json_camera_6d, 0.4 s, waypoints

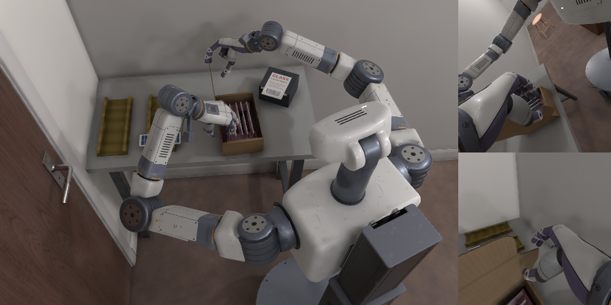R -42 -291 1459, -48 71 52, -66 -68 32, 60, tips 15 10 125, 24 85 125, 7 85 125, -10 40 66, -21 39 59. L -24 -60 1295, 6 42 91, -98 18 -2, 30, tips 15 -25 124, 21 -69 125, 4 -69 125, -12 -70 122, -27 -72 109. Base. Camera 2049, -4 -56 -83
{"right": {"position": [-0.042, -0.291, 1.459], "rotation": [-0.580, 0.193, -0.791, -0.661, -0.679, 0.319], "gripper": 0.060, "thumb": [0.015, 0.010, 0.125], "index": [0.024, 0.085, 0.125], "middle": [0.007, 0.085, 0.125], "ring": [-0.010, 0.040, 0.066], "little": [-0.021, 0.039, 0.059]}, "left": {"position": [-0.024, -0.060, 1.295], "rotation": [0.173, 0.889, -0.423, -0.983, 0.183, -0.016], "gripper": 0.030, "thumb": [0.015, -0.025, 0.124], "index": [0.021, -0.069, 0.125], "middle": [0.004, -0.069, 0.125], "ring": [-0.012, -0.070, 0.122], "little": [-0.027, -0.072, 0.109]}, "base": [0.000, 0.000, 0.000]}

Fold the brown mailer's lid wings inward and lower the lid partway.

{"right": {"position": [-0.052, -0.276, 1.471], "rotation": [-0.580, 0.193, -0.791, -0.661, -0.679, 0.319], "gripper": 0.060, "thumb": [0.015, 0.010, 0.125], "index": [0.024, 0.085, 0.125], "middle": [0.007, 0.085, 0.125], "ring": [-0.010, 0.040, 0.067], "little": [-0.021, 0.039, 0.059]}, "left": {"position": [-0.024, -0.055, 1.314], "rotation": [0.163, 0.890, -0.425, -0.985, 0.172, -0.019], "gripper": 0.022, "thumb": [0.015, -0.029, 0.124], "index": [0.021, -0.066, 0.125], "middle": [0.004, -0.065, 0.125], "ring": [-0.012, -0.065, 0.122], "little": [-0.027, -0.067, 0.109]}, "base": [0.000, 0.000, -0.001]}
